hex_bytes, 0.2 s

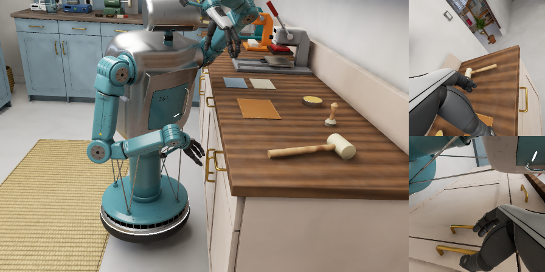R 25 729 1267, 62 79 2, 3 -5 100, 51, tips 15 13 124, 21 80 126, 4 80 125. L 65 247 1148, 0 100 0, -74 0 68, 96, tips 15 12 123, 21 -106 124, 4 -106 125. Camera 965, 3 44 90, 100 -6 0

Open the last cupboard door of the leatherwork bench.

7F57F995483C8137D28F38008148008007ED8008007ED800801800800800800800000800800800800800800800800800
